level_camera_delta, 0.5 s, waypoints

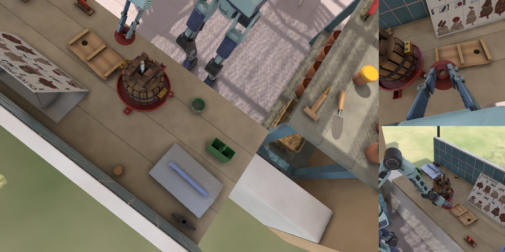R -135 864 635, -39 75 -53, -81 0 59, 33. Base. Camera 1019, 15 96 25, 99 -16 0

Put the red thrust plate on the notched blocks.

R540350373499516500489
